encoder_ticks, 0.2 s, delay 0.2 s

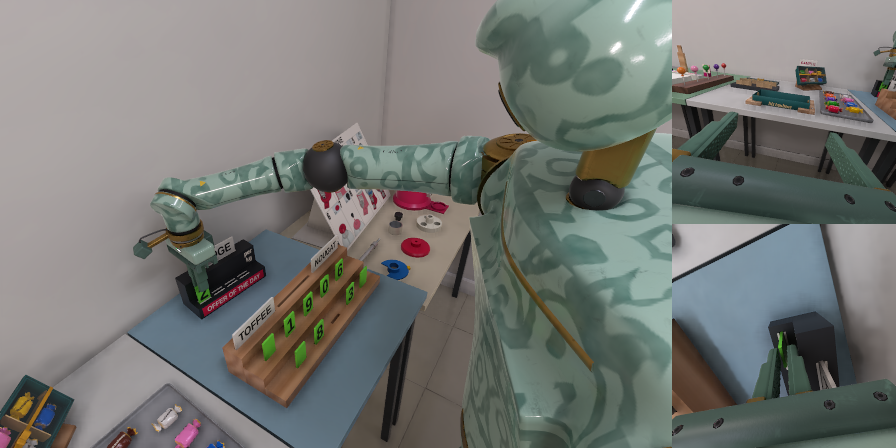R joints 96 20 -96 40 -117 94 -67, 684 -250 81, -1 0 -100, 86 -52 -1, 11. L joints -6 88 -76 121 45 103 107, 277 376 82, 97 -22 -7, -23 -97 -13, 110. Torso joints 202. Base. Camera 298 301 645, 13 -82 -56, -99 -16 0
3145,2277,961,2505,720,3122,1286,11,1975,3048,1187,3422,2564,3219,3262,110,202,0,0,2048

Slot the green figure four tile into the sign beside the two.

3224,2362,949,2729,705,3189,1381,11,1975,3048,1187,3422,2565,3218,3262,110,202,0,0,2048
